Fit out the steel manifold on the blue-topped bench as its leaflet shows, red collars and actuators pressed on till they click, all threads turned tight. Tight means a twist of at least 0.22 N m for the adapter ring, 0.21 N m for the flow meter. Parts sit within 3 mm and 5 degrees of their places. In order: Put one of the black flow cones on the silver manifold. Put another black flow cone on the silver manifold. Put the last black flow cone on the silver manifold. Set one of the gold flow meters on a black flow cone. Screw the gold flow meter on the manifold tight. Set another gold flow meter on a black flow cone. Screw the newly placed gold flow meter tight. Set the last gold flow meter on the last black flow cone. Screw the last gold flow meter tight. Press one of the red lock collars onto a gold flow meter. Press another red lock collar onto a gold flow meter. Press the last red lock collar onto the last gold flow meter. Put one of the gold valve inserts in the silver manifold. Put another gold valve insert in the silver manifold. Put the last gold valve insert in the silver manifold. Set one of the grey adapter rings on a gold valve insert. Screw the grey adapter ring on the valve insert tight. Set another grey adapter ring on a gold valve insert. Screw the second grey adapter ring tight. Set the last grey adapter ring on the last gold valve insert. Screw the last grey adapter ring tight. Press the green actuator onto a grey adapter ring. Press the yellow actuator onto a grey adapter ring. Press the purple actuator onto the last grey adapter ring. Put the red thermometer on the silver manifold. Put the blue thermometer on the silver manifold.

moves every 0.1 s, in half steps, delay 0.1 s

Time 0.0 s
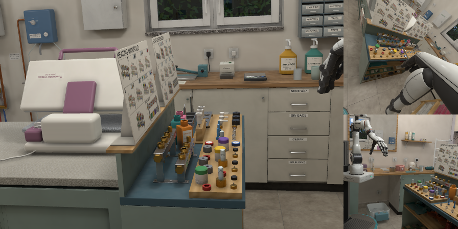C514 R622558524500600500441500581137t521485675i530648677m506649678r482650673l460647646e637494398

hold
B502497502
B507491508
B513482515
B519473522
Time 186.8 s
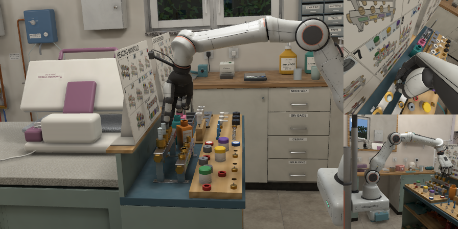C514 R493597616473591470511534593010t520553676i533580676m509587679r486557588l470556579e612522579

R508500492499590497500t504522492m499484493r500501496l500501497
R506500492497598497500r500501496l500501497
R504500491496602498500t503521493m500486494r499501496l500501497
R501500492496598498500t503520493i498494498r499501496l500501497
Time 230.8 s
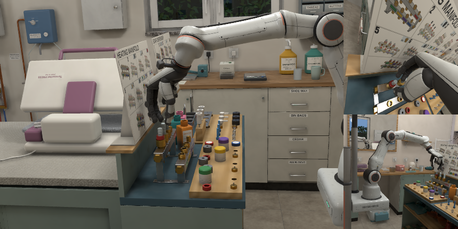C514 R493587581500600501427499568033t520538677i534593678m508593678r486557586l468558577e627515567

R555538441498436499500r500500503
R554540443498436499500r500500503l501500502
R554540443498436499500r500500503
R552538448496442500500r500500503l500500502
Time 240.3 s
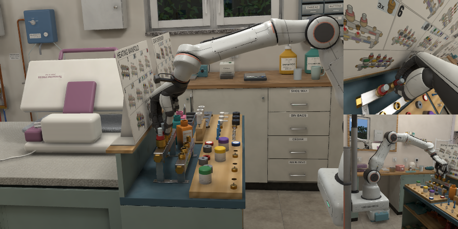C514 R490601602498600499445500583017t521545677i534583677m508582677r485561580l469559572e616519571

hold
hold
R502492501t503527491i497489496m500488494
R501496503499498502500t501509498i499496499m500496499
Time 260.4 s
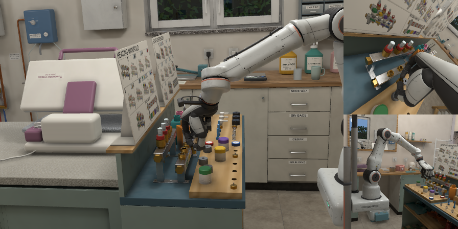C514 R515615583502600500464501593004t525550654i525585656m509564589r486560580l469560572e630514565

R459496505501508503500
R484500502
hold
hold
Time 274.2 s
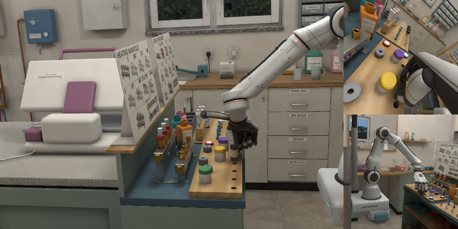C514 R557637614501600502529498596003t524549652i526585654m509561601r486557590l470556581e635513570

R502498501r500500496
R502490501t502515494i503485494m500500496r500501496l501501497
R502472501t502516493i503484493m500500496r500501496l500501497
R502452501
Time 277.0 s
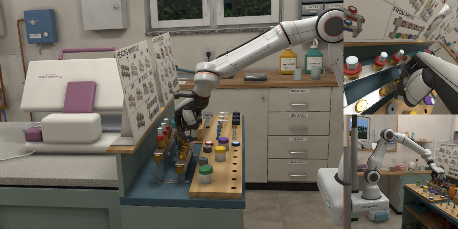C514 R511619613500600497457503590004t524549654i525585656m509563590r486560580l469560572e625515573

hold
R503498499
hold
Rt502513494i503487493m500500499
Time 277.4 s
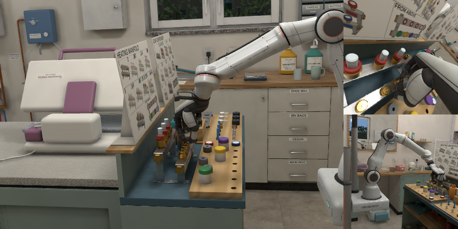C514 R511620613500600497457503590004t524549654i525585656m509563590r486560580l469560572e625516573

R502498501500498500500t501504498i501495498m500500499
Rt500499500i500501500m500500501
R502496501500498500500t500498500m500500501
R503494499t500498500i500502500
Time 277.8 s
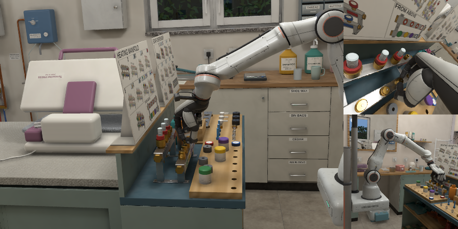C514 R511620613500600497456503590006t524547654i525586656m509563590r486560580l469560572e625515573

R503480499500498500500t500498500i500502500
R505462493500496500500t500495500i499506500m500499502r500499502l500499502
R515452476500490500500t500494500i499506500m500499508r500496504l500500504
R523450455502482501500m500498510r500498508l500498504
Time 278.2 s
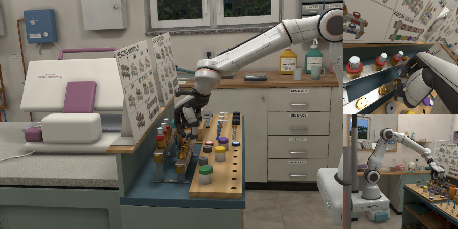C514 R512613611500600497452503588013t524543654i525591656m509562593r486558582l469559574e630514572

R529452447502480501500m500499510r500499506l501497508
R527454446500480500500m500500507r500500504l501498505
R521464459500484500500m500501505r500500503l500500504
R517474470500488500500r500500503l500500502
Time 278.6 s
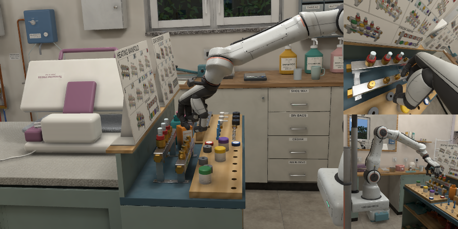C514 R518604600500600499440501580016t524540654i524593656m509562604r486557589l469557581e641511569

R511486485498492499500r500500503l500500502
R504496495r500500503
Rr500500503l501499502
hold
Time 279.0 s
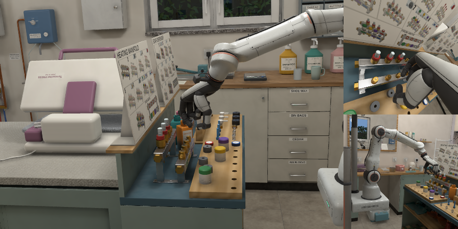C514 R519602598500600498437501578016t524540654i524593656m509562605r486557592l469557583e644511569

Rt500500501
Rt500496506i500504506m499500506
Rt500482518i497523519m498502528
Rt501467522i504542521m497530559
Rt498454514i506542513m498576563
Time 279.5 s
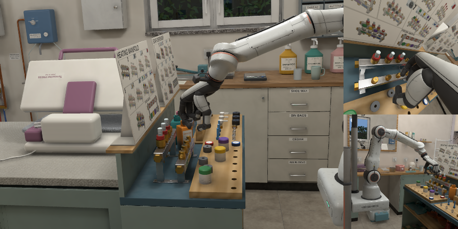C514 R519602598500600498437502578025t524535662i523601666m508561615r486557594l470556584e643511569

Rt499464504i506527502m500573541
Rt498480498i506509499m503550511
Rt499492498i505506498m503523500
hold
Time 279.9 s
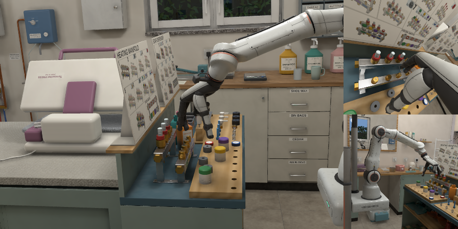C514 R519602598500600498437502578134t523487676i531644678m508639678r486557594l470556584e643511569

hold
hold
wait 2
Rt500503501i500499501m500499500
R506502496t499511501i500489501m500493500
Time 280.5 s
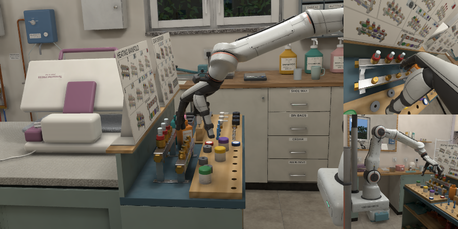C514 R519602598500600498437502578137t522485675i534648677m509649678r486557594l470556584e643511569

R511504494500498500500t500516501i500484501m500488500
R514504493m500488500
R512504492500496500500t500511500i500490500m500488500
R512504492t499512500i500488500m500488500
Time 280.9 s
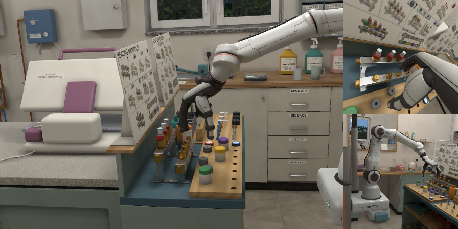C514 R521603596500600498436502577110t522502677i534632678m509635678r486557594l470556584e646511569

R512504492500498500500t500514500i500487500m500488500
R515504491500496500500t500512500i500488500m500488500
R515508489t500510500i500488500m500488500
R516510487500496500500t500509500i500488500m500488500
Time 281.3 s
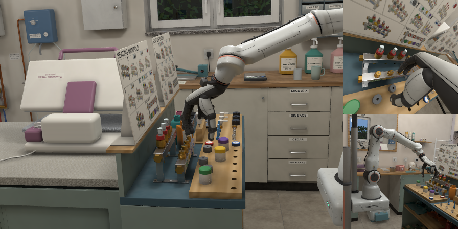C514 R524605594500600498434501575078t521518677i534615678m509619678r486557594l470556584e648510569

R520514484500494500500t500509500i500488500m500488500
R522516483500494500500t500509500i500488500m500488500
R520516483500494500500t500509500i500490500m500488500
R520514484500494500500t500509500i500495500m500490500
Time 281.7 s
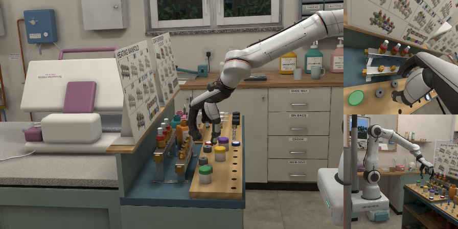C514 R528608591500600499431501572052t521529677i534600678m509603678r486557594l470556584e652510568

R518514484500494500500t500503500i500497500m500495500
R516516483500494500500t500503500i500499500m500497500
R509516484500494500500i500498500
R503518484500494500500t500507498i500496499m500496499r500500498l501500498
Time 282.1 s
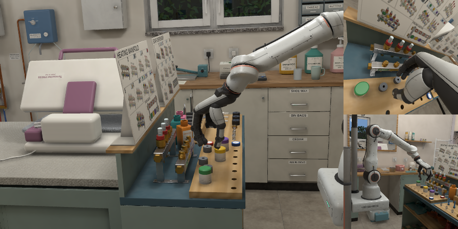C514 R531612587500600500427500569043t521534677i534597678m509597678r486557594l470556584e655510568

R498518484500494500500t500501500i500499500m500499500r499500500l501500500
R495518485500492500500t500501500i500501500m500501500r500500501l500500501
R495518485500492500500
R495518485500492500500
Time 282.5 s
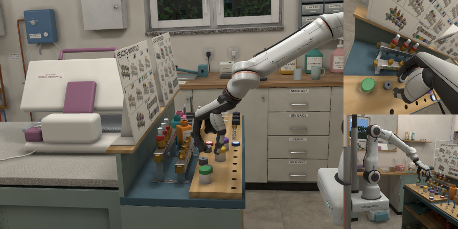C514 R530616583500600500424500565040t521536676i534596678m509597678r486557594l470556585e653510568

R495518485500494500500
R498516490500496500500
R499514493500496500500
R498510495
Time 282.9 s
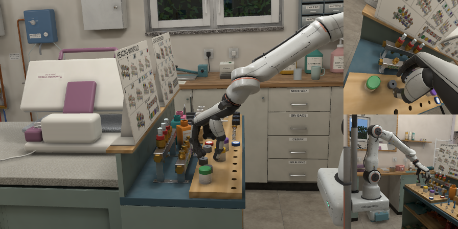C514 R529620581501600500421500561040t521536676i534597678m509597678r486557594l470556585e651510568

R499510497499498502500
R499508497
R501510498498498499500
R499510497
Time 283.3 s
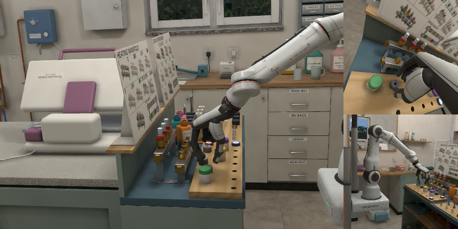C514 R528622580501600500420501560040t521536676i534597678m509597678r486557594l470556585e649510568

R498508499500498500500
R498504499
hold
R502498501
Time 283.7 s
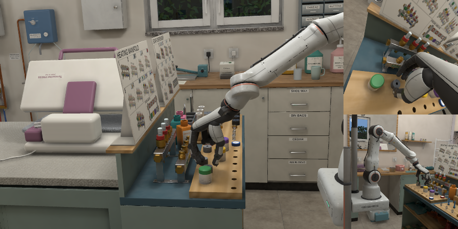C514 R528624579501600500420501560040t521536676i534597678m509597678r486557594l470556585e648510568

hold
R502500501
R502510501
R502522501
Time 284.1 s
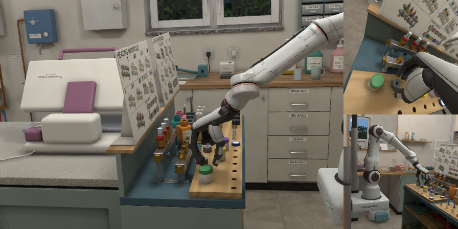C514 R528624579501600500420501560040t521536676i534597678m509597678r486557594l470556585e648510568

R502526501
R502522501
R502512501
hold
